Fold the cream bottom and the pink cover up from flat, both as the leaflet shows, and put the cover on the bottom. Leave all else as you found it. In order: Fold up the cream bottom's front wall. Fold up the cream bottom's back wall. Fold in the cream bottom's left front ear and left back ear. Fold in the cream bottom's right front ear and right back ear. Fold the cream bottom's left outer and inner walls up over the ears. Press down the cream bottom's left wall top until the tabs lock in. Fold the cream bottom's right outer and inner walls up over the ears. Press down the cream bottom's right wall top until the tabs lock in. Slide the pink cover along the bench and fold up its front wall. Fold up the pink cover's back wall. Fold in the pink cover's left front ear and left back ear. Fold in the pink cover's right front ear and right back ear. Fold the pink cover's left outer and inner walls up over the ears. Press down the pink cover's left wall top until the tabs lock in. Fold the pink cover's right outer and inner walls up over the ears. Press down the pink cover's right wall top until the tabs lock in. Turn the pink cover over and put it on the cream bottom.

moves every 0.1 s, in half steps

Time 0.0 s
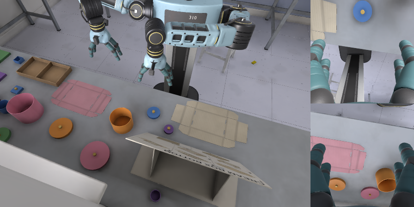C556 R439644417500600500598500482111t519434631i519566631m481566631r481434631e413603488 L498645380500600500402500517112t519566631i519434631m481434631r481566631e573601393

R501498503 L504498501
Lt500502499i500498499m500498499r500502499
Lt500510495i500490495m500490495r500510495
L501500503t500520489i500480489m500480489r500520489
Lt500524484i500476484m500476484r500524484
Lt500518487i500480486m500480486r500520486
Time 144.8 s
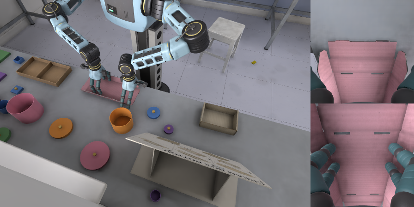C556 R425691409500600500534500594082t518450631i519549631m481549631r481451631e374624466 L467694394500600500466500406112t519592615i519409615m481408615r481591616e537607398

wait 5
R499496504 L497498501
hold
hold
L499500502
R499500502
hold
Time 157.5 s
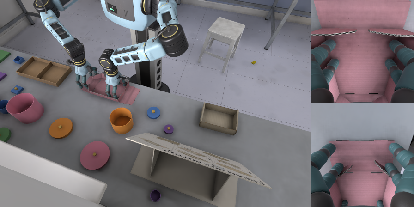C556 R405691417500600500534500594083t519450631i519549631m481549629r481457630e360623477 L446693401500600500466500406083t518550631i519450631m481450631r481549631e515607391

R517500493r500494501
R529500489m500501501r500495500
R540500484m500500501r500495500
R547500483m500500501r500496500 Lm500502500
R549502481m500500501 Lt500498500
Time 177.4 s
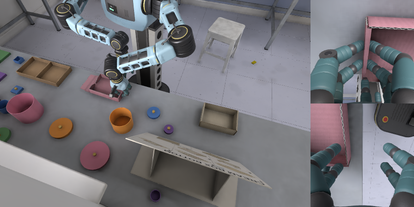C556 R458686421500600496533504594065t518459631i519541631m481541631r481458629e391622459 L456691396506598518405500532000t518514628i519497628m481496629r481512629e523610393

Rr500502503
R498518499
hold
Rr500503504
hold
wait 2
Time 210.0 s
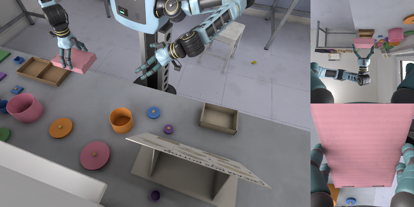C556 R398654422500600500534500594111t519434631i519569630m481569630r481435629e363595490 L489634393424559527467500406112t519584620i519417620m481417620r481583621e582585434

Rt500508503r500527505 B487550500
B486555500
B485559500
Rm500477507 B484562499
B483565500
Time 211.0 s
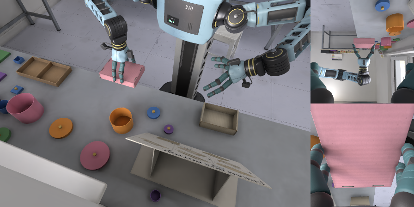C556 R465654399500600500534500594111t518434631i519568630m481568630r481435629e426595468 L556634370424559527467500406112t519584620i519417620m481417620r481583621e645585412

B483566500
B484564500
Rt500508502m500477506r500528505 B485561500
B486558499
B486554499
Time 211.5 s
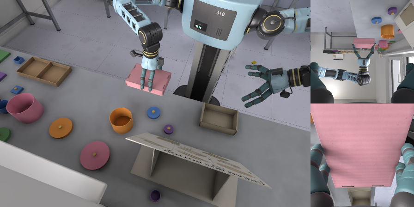C556 R494654389500600500534500594111t518434631i519568630m481568630r481435629e458595457 L584634360424559527466500406112t519584620i519417620m481417620r481583621e677585400

B487549500
B489543500
B491537500
B492531499
B493525500
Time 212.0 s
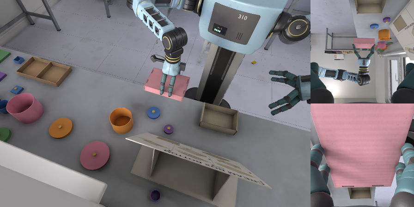C556 R516654381500600500534500594111t518434630i519568630m481568630r481435629e479595450 L606634352424559527466500406112t519584620i519417620m481417620r481583621e698585392

B495518500
Rm500478506r500529505 B497511500
hold
hold
R501500503
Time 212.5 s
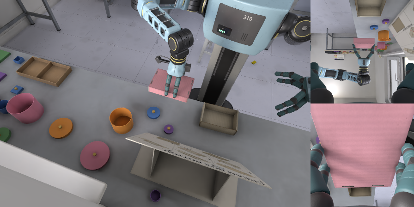C556 R520654380500600500534500594111t518434630i519568630m481568630r481435629e485595448 L610634351424559527466500406112t519584620i519417620m481417620r481583621e703585390

R524500494498500499500
R550502484498498499500
R580504471496498499500
R601506462495496496500
R615506456493496495500
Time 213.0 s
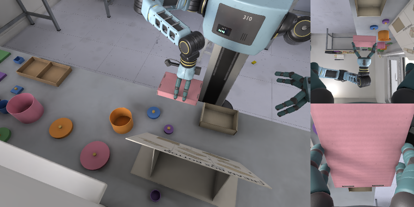C556 R529655376500600499534501594111t518434630i519568630m481568630r481435629e488595442 L610634351424559527466500406112t519584620i519417620m481417620r481583621e703585391

R620508456494496494500
R624508455493496495500
R624508455494496494500
R624506455491496495500
R624508455491496495500
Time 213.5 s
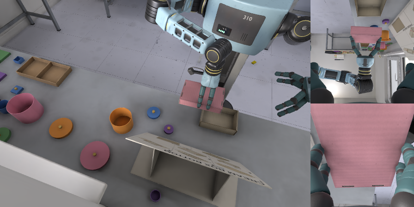C556 R555656366504600495531504595111t518434630i519568630m481568630r481435629e500596427 L610634351424559527466500406112t519584620i519417620m481417620r481583621e703585391

R622510456491496495500
R615516458493496495500
R592530467
R568544477495498496500
R538550488
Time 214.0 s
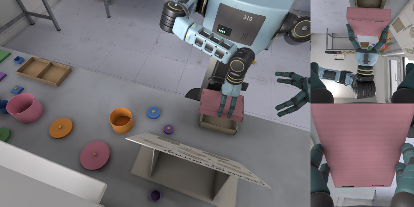C556 R573661358506600492529506596111t518434630i519568630m481568630r481435629e515599416 L610634351424559527466500406112t519584620i519417620m481417620r481583621e703585391

R517546495
R504532499
hold
hold
hold
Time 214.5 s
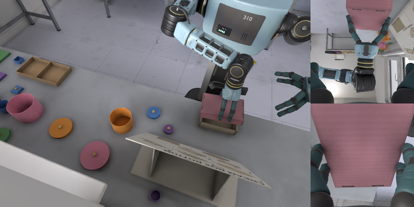C556 R575667357507599491529507596111t518434630i519568630m481568630r481435629e517602415 L610634351424559527466500406112t519584620i519417620m481417620r481583621e703585391

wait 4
R499498504
hold
hold
R499510504
R499522504500498500500
R501532504
R501536504
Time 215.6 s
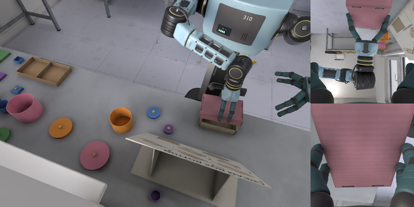C556 R575669358507599491528507596111t518434630i519568630m481568630r481435629e516603415 L610634351424559527466500406112t519584620i519417620m481417620r481583621e703585391

R501534504
R499528502
R503518497
R505510491
R509504486
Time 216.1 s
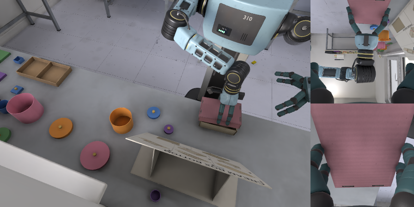C556 R576675357507599491528507596111t518434630i519568630m481568630r481435629e517606414 L610634351424559527466500406112t519584620i519417620m481417620r481583621e703585391

R510500484
R509500486
R508498488
hold
hold
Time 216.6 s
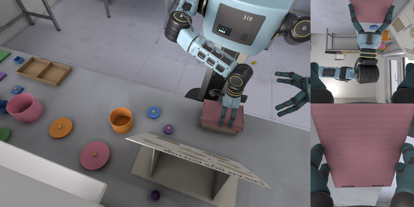C556 R577675354507599491528507596111t518434630i519568630m481568630r481435629e521607413 L610634351424559527466500406112t519584620i519417620m481417620r481583621e703585391

R499500504
R497500508500500500500
R498504506506500502500
R499508502509500503500t501508503i499480506m499479506r500530505
R503512499513500505500
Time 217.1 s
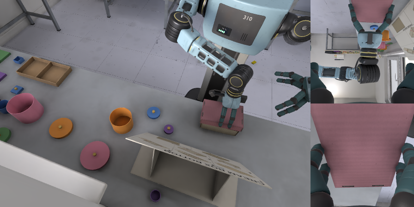C556 R577675354506599492528506596111t519434630i519568630m481568630r481435629e521607413 L610634351424559527466500406112t519584620i519417620m481417620r481583621e703585391

R501514496515500505500
R503514497511500504500
R501512498508500503500
hold
hold
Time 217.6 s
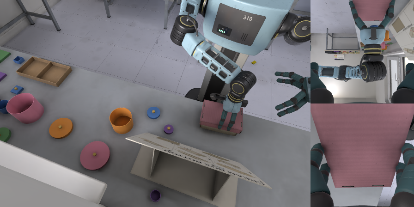C556 R577678353504600501528498596111t519434631i519569630m481568630r481435629e526609411 L610634351424559527466500406112t519584620i519417620m481417620r481583621e703585391

hold
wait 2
R501502504
R499506504
R499510504
R499512502
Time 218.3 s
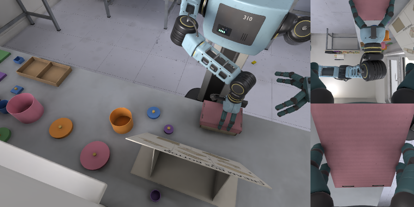C556 R577679354504600501528498596111t519434631i519569630m481568630r481435629e527610411 L610634351424559527466500406112t519584620i519417620m481417620r481583621e703585391

R499512502
R499512502
R499512504
R499512504
R499514504
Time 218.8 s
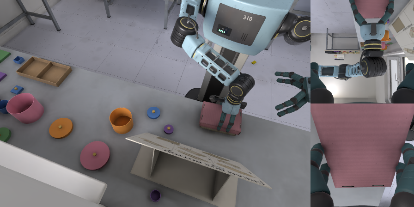C556 R577682354504600501528498596111t519434631i519569630m481568630r481435629e527611411 L610634351424559527466500406112t519584620i519417620m481417620r481583621e703585391

R499512502
hold
R501504503
hold
R499500502500500500500
R499500502
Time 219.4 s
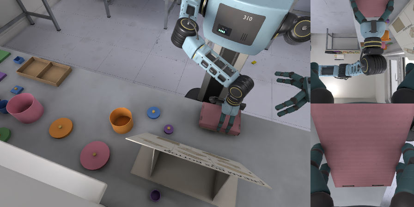C556 R577683354503600501528498596111t519434631i519569630m481568630r481435629e527612411 L610634351424559527466500406112t519584620i519417620m481417620r481583621e703585391

hold
Rt500506502i500485505m500484505r500522505
Rt500502501i500495502m500495502r500507502
R499498502t500499500i500501499m500501499r500499500
R499496504t500497499i500503498m500503498r500497500
R499490504t500495497i500505497m500504497r500495499
R499470504t500484489i500516489m500515489r500481489
R501444504t500486490i500512492m500513491r500484490
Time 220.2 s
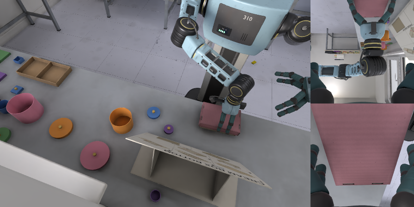C556 R577681354504600501528498596111t519422624i519579623m481578624r481423625e527611411 L610634351424559527466500406112t519584620i519417620m481417620r481583621e703585391

R504414512t500491494m500509494r500489493
R508392526i500502498m500503498
R514382543
R518384557e479430516
R518398562
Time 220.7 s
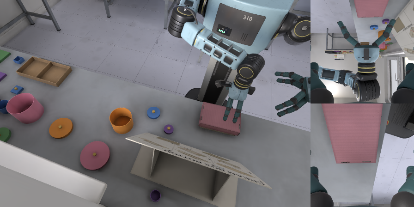C556 R580661359504600500528499596111t519417620i519583620m481584620r481416620e523601412 L610634351424559527466500406112t519584620i519417620m481417620r481583621e703585391

R516416557r500501500
R511444540
R506468524
Rr500499500
hold
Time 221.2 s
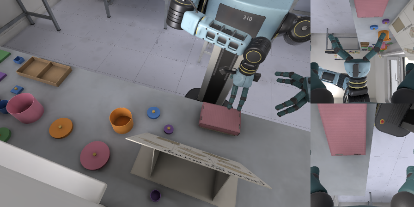C556 R582652365503600501528498596111t519417620i519583620m481584620r481417621e521594415 L610634351424559527466500406112t519584620i519417620m481417620r481583621e703585391

hold
hold
hold
hold
hold
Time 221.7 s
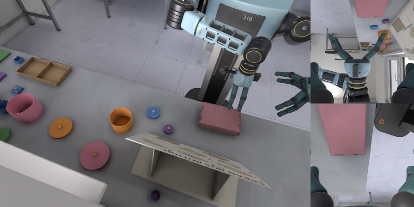C556 R582652365504600501528498596111t519417620i519583620m481584620r481417621e521594415 L610634351424559527466500406112t519584620i519417620m481417620r481583621e703585391

hold
hold
hold
hold
hold
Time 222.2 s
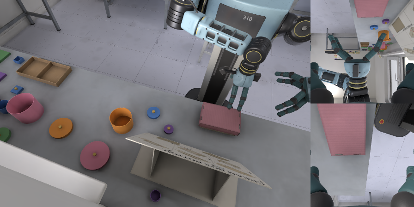C556 R582652365504600501528498596111t519417620i519583620m481584620r481417621e521594415 L610634351424559527466500406112t519584620i519417620m481417620r481583621e703585391

done
